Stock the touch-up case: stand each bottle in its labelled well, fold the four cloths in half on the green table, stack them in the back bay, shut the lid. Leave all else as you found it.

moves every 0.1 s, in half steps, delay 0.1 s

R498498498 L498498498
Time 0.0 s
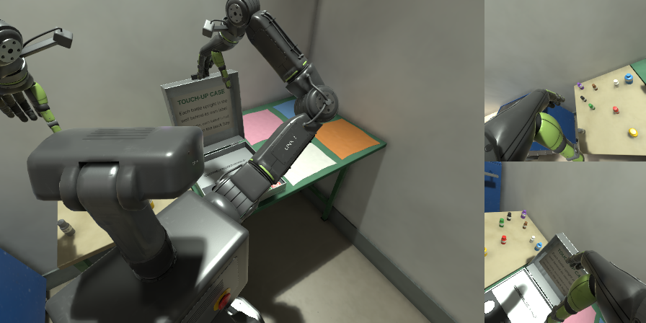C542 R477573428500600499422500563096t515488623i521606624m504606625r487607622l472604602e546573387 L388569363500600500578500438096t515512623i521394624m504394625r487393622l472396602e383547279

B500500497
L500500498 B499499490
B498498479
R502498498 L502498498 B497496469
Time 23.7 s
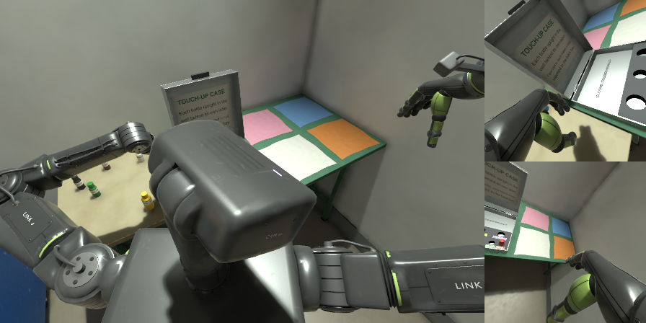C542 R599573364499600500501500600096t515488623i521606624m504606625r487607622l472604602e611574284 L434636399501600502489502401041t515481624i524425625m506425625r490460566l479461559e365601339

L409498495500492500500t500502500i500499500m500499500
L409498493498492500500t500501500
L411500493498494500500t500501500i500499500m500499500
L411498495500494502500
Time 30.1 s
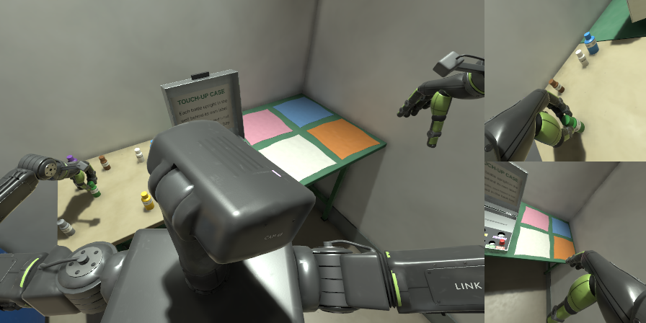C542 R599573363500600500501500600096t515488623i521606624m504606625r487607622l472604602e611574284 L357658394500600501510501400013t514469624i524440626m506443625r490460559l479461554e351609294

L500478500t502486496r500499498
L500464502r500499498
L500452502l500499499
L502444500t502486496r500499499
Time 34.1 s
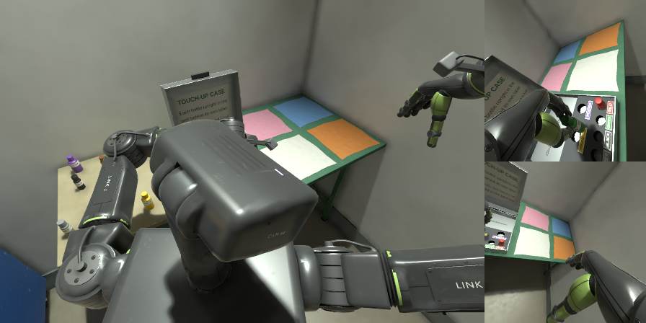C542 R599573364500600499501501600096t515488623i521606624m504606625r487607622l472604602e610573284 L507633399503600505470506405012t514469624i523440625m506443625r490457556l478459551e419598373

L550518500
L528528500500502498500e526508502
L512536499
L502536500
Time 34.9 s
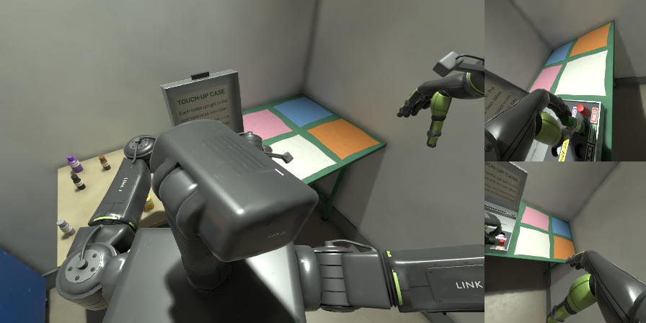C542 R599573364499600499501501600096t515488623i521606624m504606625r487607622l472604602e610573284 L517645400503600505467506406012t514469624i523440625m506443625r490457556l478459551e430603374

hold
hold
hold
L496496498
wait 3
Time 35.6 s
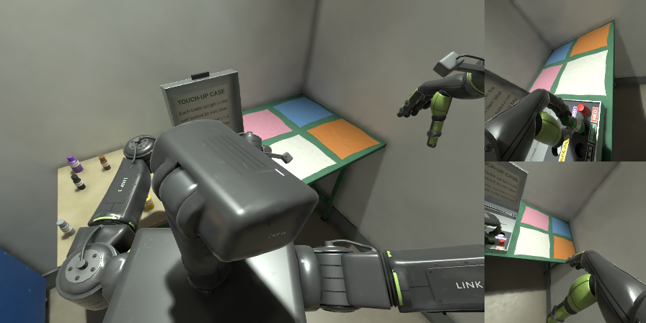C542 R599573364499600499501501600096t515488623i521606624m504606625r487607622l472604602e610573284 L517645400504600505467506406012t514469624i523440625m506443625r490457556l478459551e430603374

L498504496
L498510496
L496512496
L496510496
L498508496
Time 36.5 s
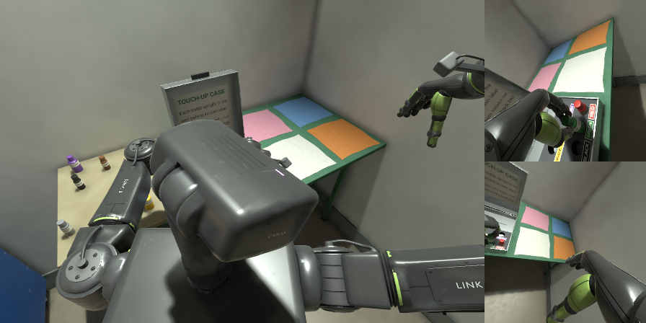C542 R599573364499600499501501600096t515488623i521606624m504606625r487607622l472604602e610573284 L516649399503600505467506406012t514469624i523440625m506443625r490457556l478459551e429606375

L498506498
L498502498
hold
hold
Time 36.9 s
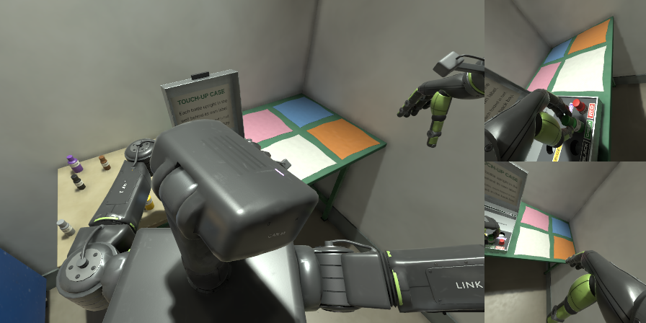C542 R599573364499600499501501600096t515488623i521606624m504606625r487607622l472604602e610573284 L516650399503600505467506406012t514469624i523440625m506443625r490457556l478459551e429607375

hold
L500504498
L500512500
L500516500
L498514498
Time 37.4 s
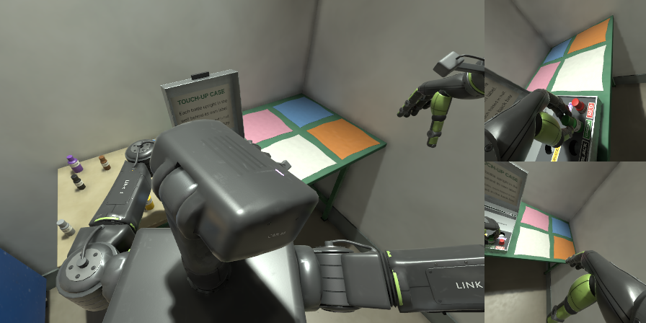C542 R599573364499600499501501600096t515488623i521606624m504606625r487607622l472604602e610573284 L517652399503600505467506406012t514469624i523440625m506443625r490457556l478459551e429608375

L498514498
L498512500
L498506500
hold
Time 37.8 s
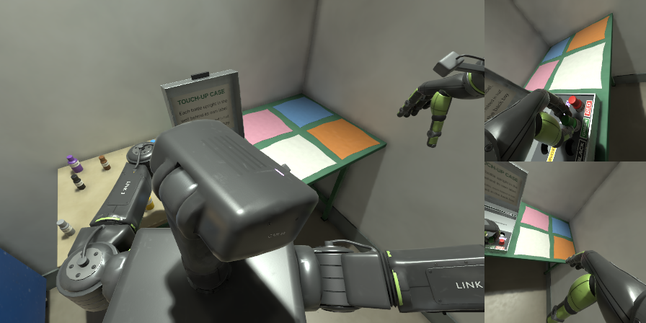C542 R599573364499600499501501600096t515488623i521606624m504606625r487607622l472604602e610573284 L517656399503600505467506406012t514469624i523440625m506443625r490457556l478459551e429610375

hold
Lt502489497i499510497m500503499
Lt501496499i500503499m500501500
Lt500501500i500499500m500499500
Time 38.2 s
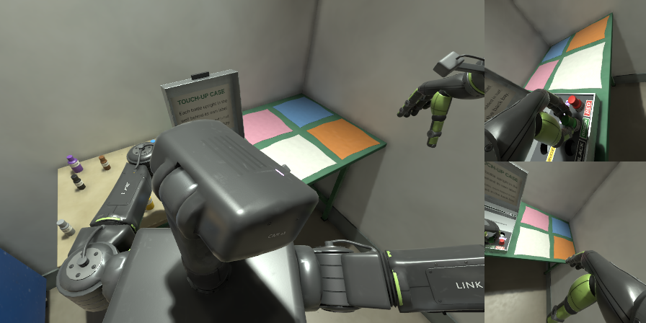C542 R599573364499600499501501600096t515488623i521606624m504606625r487607622l472604602e610573284 L517656399503600505467506406012t514469624i524440626m506443625r490457556l478459551e429610375

Lt500503500i499497500m500497500
Lt500505500i500495500m500495500
Lt501510500i500489500m500486500r500502503l500500503
Lt501507500i500491500m500488500r500501503l500501503
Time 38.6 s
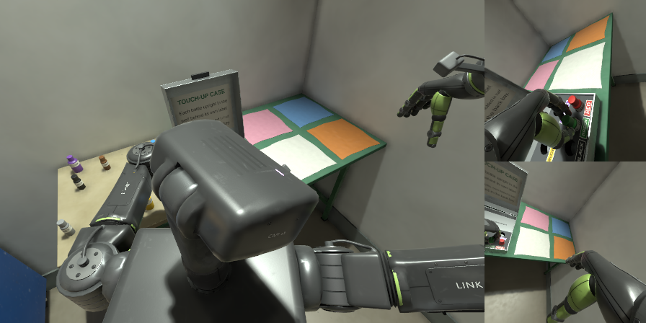C542 R599573364499600499501501600096t515488623i521606624m504606625r487607622l472604602e610573284 L517656399503600505467506406021t514473624i524436626m506439625r490457556l478459551e429610375

Lt501503500i500495500m500492500r500502506l501502506
Ll500501504
Ll500500503
Lr500500502l500500502
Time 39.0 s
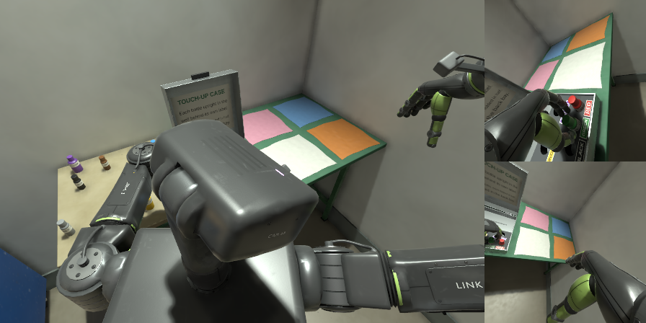C542 R599573364499600499501501600096t515488623i521606624m504606625r487607622l472604602e610573284 L517656399503600505467506406034t515478624i524429626m506429625r490459562l478460557e429610375

Lr500500502
Lr500500502
L500486498r500500502l501500501
L500472498l501500501
L498462498
L498460498r500501501e506474500
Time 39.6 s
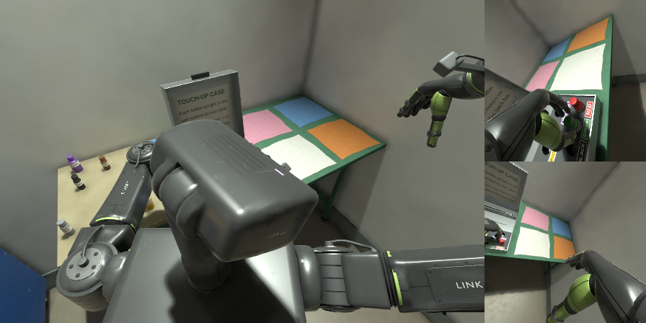C542 R599573364499600499501501600096t515488623i521606624m504606625r487607622l472604602e610573284 L517653399503600505467506406034t515478624i524429626m506429625r490459565l479461559e430609375

L498462498e506474500
L498468498e504478498
L498482498e506492500
Le504496500
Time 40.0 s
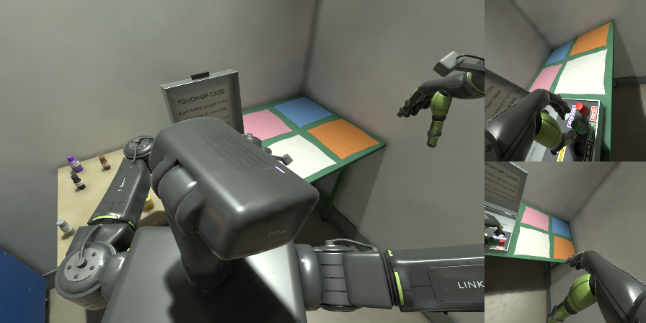C542 R599573364499600500501500600096t515488623i521606624m504606625r487607622l472604602e610573284 L517645399504600505467506406034t515478624i524429626m506429625r490460566l479461559e430604374

hold
hold
L488488499
L474480498
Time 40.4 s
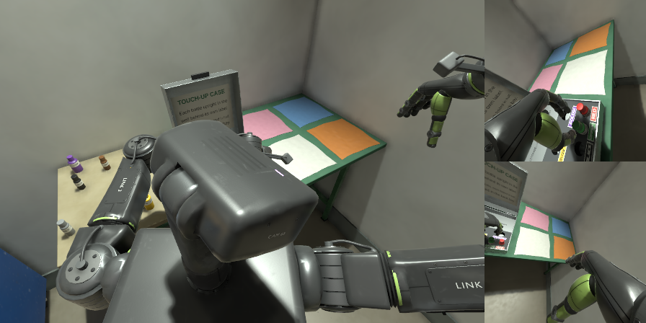C542 R599573364499600499501501600096t515488623i521606624m504606625r487607622l472604602e610573284 L517645399503600505467506406034t515478624i524429626m506429625r490460566l479461559e430603374

L460472495
L446466496
L430470497500498500500
L418478498500494500500t500501500i500499499
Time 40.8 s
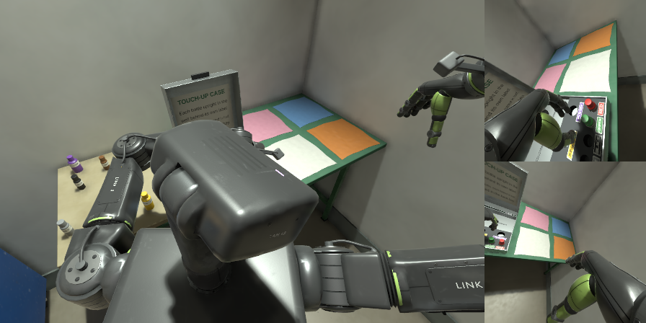C542 R599573364499600499501501600096t515488623i521606624m504606625r487607622l472604602e610573284 L509639398504600505468506406034t515478624i524429626m506429625r490460566l479461559e422601374

L412488501500492500500
L410496501498492502500i500499500m501499500e424498478
L410498501498490502500e426498474
L412496501498490500500e425504470
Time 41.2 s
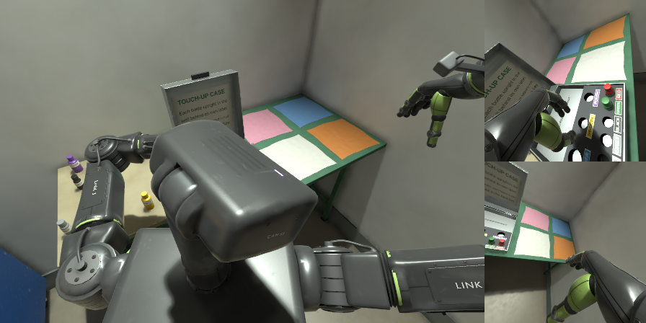C542 R599573364499600499501501600096t515488623i521606624m504606625r487607622l472604602e610573284 L490637399503600505472506404035t515478624i524428625m506429625r490460566l479461559e405601370

L412498501498492500500m500499500e429506465
L410500503498492502500t500501500i500499500e429508461
L410500503498490502500e431508457
L410498503498490500500m500499500e432504451
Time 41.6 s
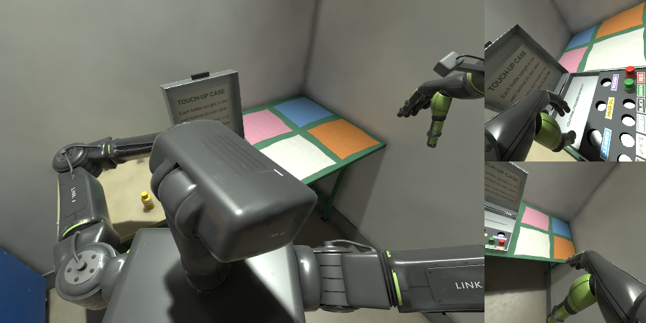C542 R599573364499600500501500600096t515488623i521606624m504606625r487607622l472604602e611573284 L470636399503600505479505402036t515478624i524428625m507427625r490460566l479461559e389602362

L410498501500490500500t500501500i500499500
L410498503500490500500t500501500
L410498503498492500500
L410498503498492500500t500501500i500499500m500499500
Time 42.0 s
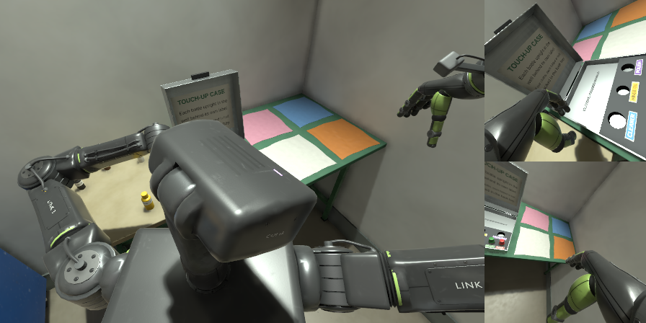C542 R599573364499600500501500600096t515488623i521606624m504606625r487607622l472604602e611574284 L451636400502600504487505401038t515479624i524427625m507426625r490460566l479461559e374604351

L410500501498490502500
L410500501498490502500t500501500i500499500
L410498503500490500500
L410498503500490500500t500502500i500499500m500499500e465498434
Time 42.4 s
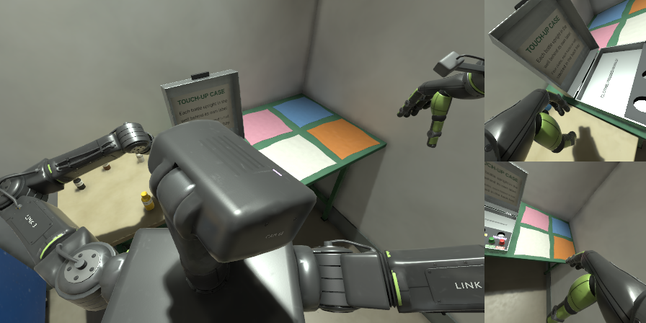C542 R599573364499600500501500600096t515488623i521606624m504606625r487607622l472604602e611574284 L431636400501600503494503400040t515480624i524426626m507426625r490460566l479461559e364606337

L412500503498492500500
L412498503498492500500
L410500503500490500500
L410500503500490500500i500499500m500499500
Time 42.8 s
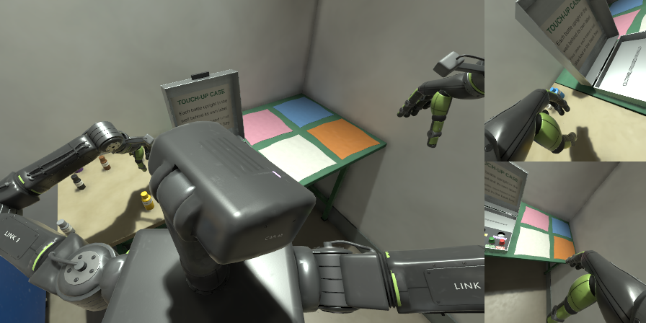C542 R599573363499600500501500600096t515488623i521606624m504606625r487607622l472604602e610574284 L412636401501600502500502400042t515482624i524425626m507425625r490460566l479461559e357606324

L412500501498490500500
L412498501498490502500t500501500i500499500
L412498503500492502500
L412500503500492500500i500499500m500499500
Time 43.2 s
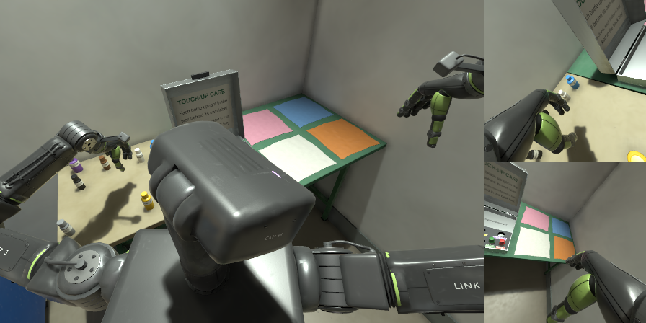C542 R599573363499600500501500600096t515488623i521606624m504606625r487607622l472604602e610574284 L392636401501600502508502400043t515482624i524424626m507424625r490460566l479461559e354608314

L412500503500490500500
L412498503500490500500t501501500i500499500
L412500503498490500500
L412500503498490502500t500502500i500499500m500499500
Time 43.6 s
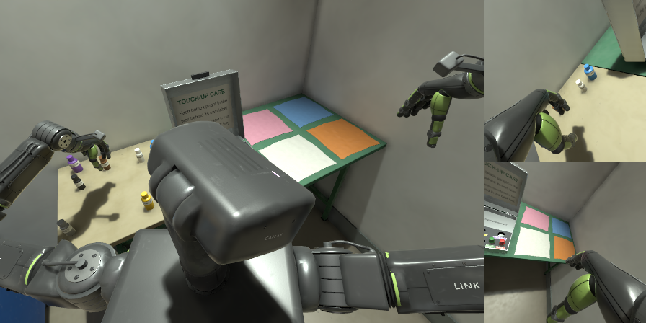C542 R599573363499600500501500600096t515488623i521606624m504606625r487607622l472604602e610574284 L372636402501600502515502401045t515483624i524423626m507423625r490460566l479461559e352608308

L412500505500492502500
L414498505500492500500i500499500
L418500502500490500500
L428506501500490500500
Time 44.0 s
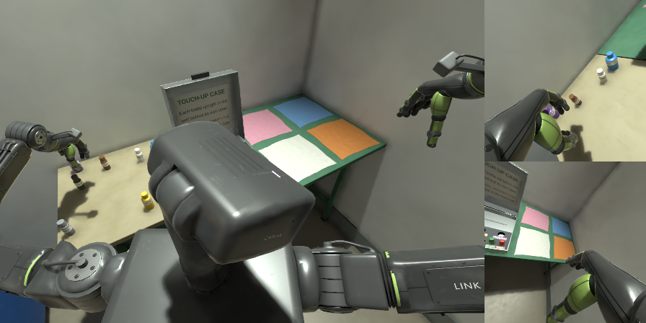C542 R599573363500600500501500600096t515488623i521606624m504606625r487607622l472604602e610574284 L352636403501600501521501402047t515484624i524422626m507422625r490460566l479461559e352608306

L444516502498494502500
L460526503498496502500
L478534502
L492538501
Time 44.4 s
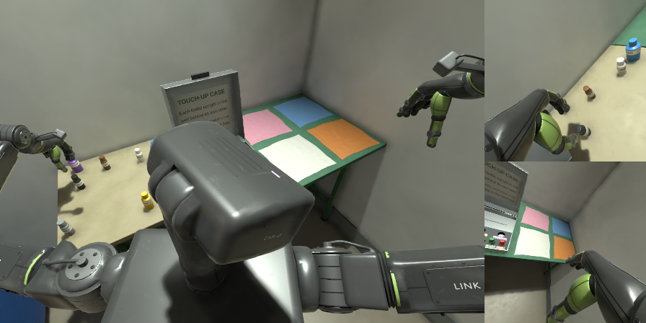C542 R598573363500600500501500600096t515488623i521606624m504606625r487607622l472604602e610574284 L339640403500600500527500404048t515485624i524422626m507422625r490460566l479461559e352609307

L500536500
L500530500
L500516500
L502504502
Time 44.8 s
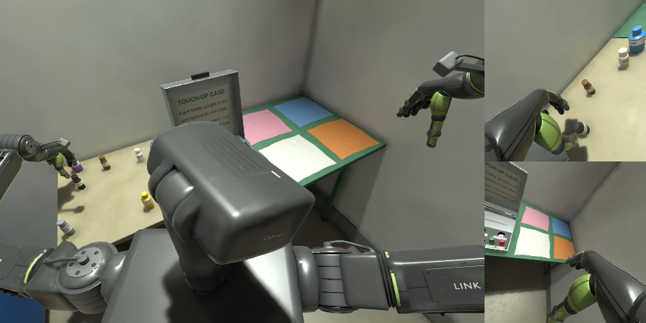C542 R598573363500600500501500600096t515488623i521606624m504606625r487607622l472604602e610574284 L338648403500600500527500404048t515485624i524422626m507422625r490460566l479461559e352610306

hold
hold
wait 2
L502500502
hold
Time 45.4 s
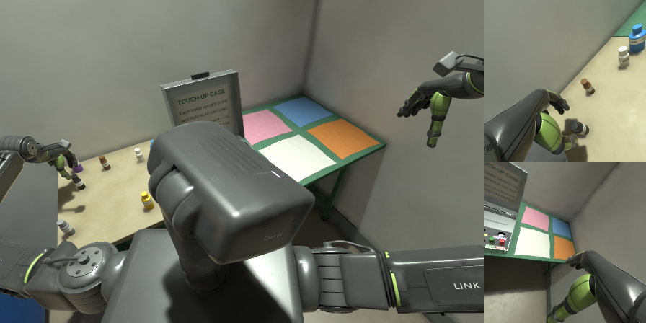C542 R598573363500600500501500600096t515488623i521606624m504606625r487607622l472604602e610574284 L338649403500600500527500404048t515485624i524422626m507422625r490460566l479461559e352610306

hold
L502498500
hold
hold
L498508500
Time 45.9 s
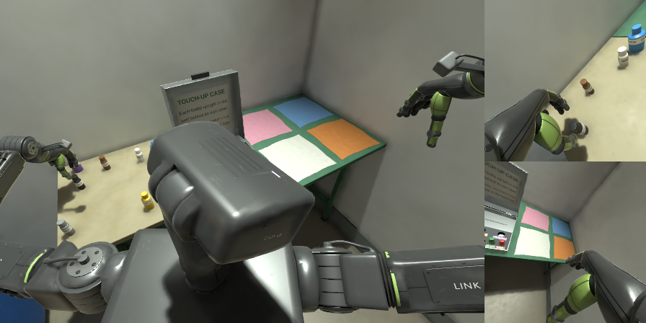C542 R598573363500600500501500600096t515488623i521606624m504606625r487607622l472604602e610574284 L339649403500600500527500404048t515485624i524422626m507422625r490460566l479461559e352610306

L496518498t500499500i500501500
L496522496t500495500i500503500m500503500r500500499
L498522498t500497500m500502500r500499500
L500522500t500495500i500503500m500503500
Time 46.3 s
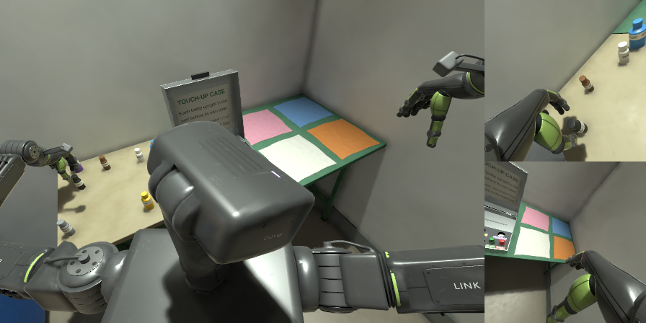C542 R598573363500600500501500600096t515488623i521606624m504606625r487607622l472604602e610574284 L338653403500600500527500404044t515482624i524424626m507423625r490460566l479461559e352610305

L500520500t500501500i500501500m499500500
L500518500t500496500i500503500m500502500
L500514500t500501500i500501500m500501500
L500508500
